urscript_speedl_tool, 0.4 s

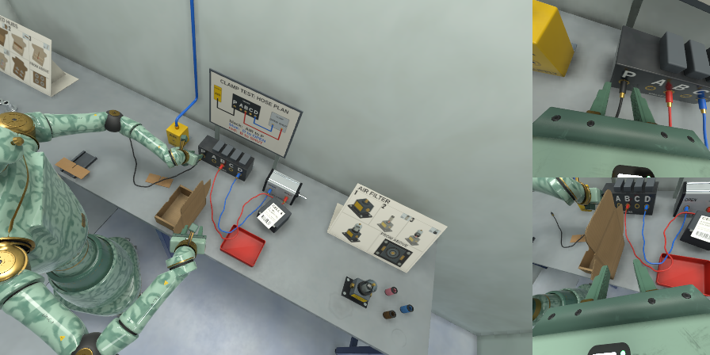R -102 965 378, 2 62 78, 100 -2 -1, 42. L -160 1109 828, 37 67 65, 89 -6 -45, 36. Base. Camera 2064, 14 83 54, 99 -17 0

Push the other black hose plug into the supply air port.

speedl(in_tool([0.000, 0.000, 0.000, 0.00, 0.00, 0.00]), a=5) # right
rq_move(158) # right
speedl(in_tool([0.026, -0.192, -0.098, 0.37, -0.34, -0.08]), a=5) # left
rq_move(166) # left
set_base([0.000, 0.000, 0.000])
